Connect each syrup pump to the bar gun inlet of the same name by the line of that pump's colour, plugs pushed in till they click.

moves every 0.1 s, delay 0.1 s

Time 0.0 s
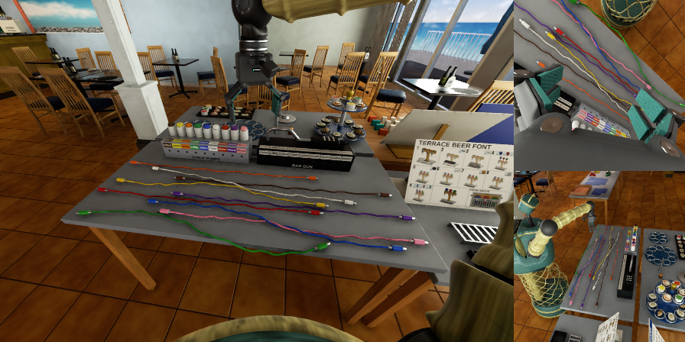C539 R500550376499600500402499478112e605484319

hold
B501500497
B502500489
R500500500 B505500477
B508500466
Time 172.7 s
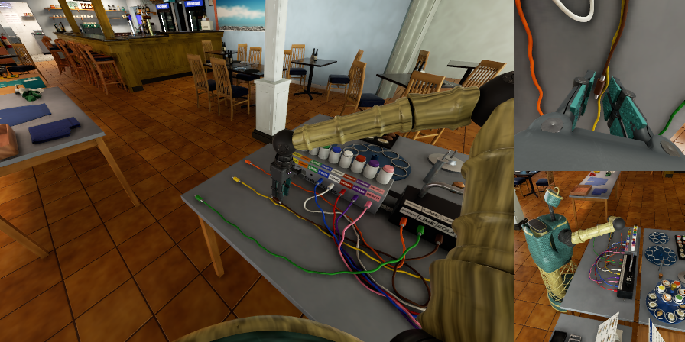C539 R526637386500600500430500429025e626531343

R498517498
R499513499
R500508500
R500503500
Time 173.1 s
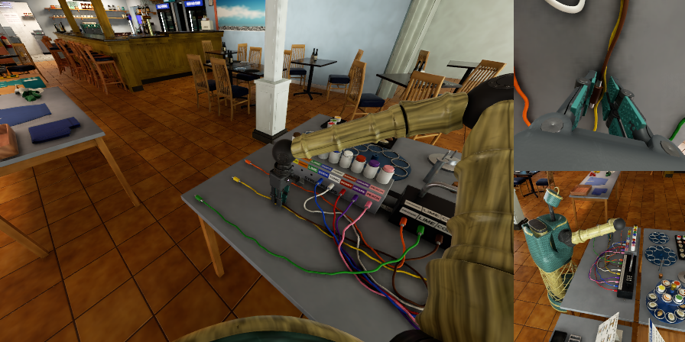C539 R525644385499600500429499430022e625533345

hold
R500500499500500500478
hold
hold
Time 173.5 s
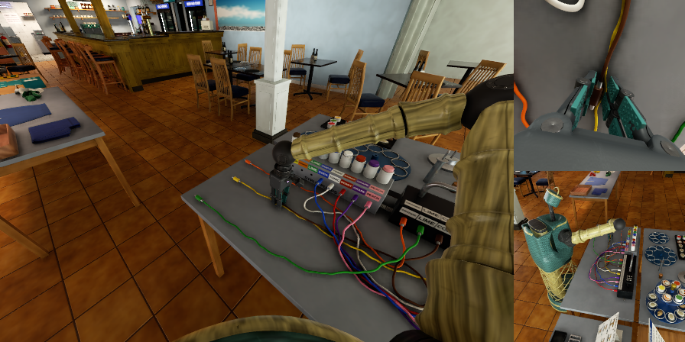C539 R525645385498600500429499430022e625534345

R499500500
Re501504501
hold
hold
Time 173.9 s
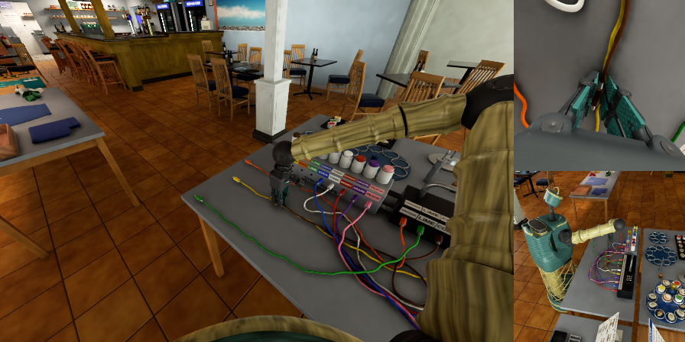C539 R525645385499600500429499430016e625534345

hold
hold
R500488500
R500476500500501500500
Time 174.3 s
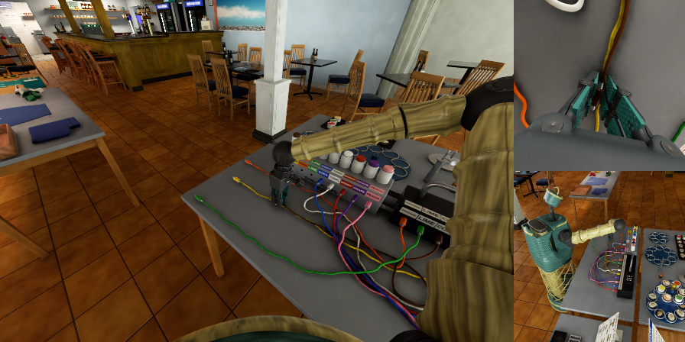C539 R525645385499600500429499430016e625534345

R500473501500508500500
R499477503500515500500e501490494
R499480508499518499500e499492497
R499483512499518499500
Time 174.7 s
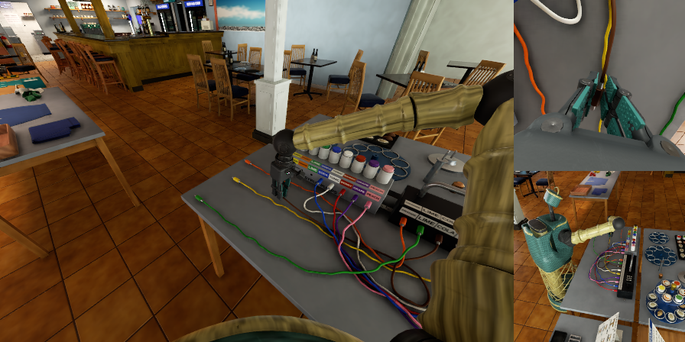C539 R525634386498600500419499441016e627530342

R499487517500518500500
R499491519500518500500
R499496520500519500500e491498505
R499499521501519499500e491498506
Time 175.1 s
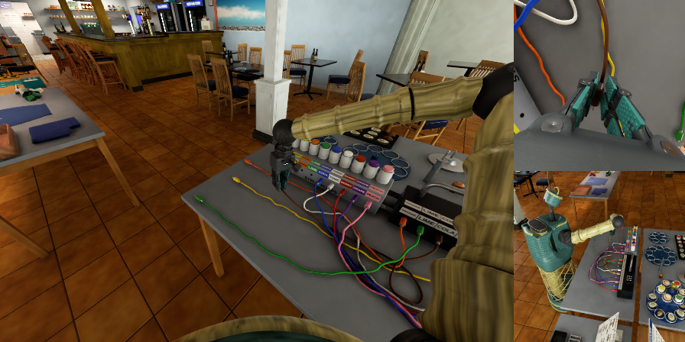C539 R525629394499600499406498466016e624526342

R499500522501518499500
R499499521500518500500
R499499520500518500500
R499499521501518500500
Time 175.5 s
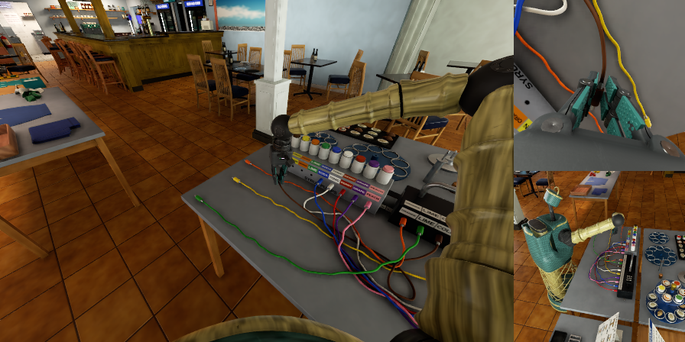C539 R525629403499600499400499494016e619526345

R499499522501518500500e490500506
R499499521500518500500e490501506
R499500521500518500500e489500506
R499499521501519500500e487499507
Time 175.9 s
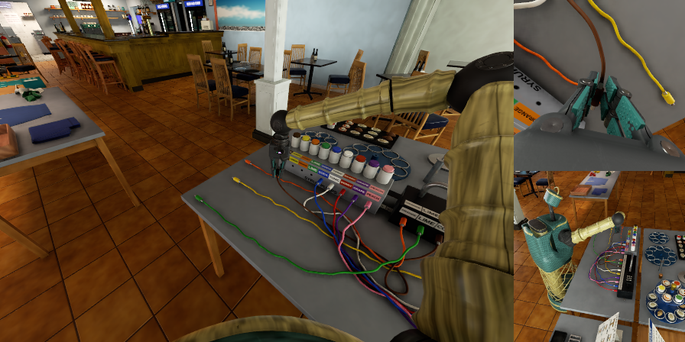C539 R525629413499600500402499521016e615525347

R499499521501519499500e486498507
R499499521500518499500e487499507
R499500521500518500500
R500501521501518500500
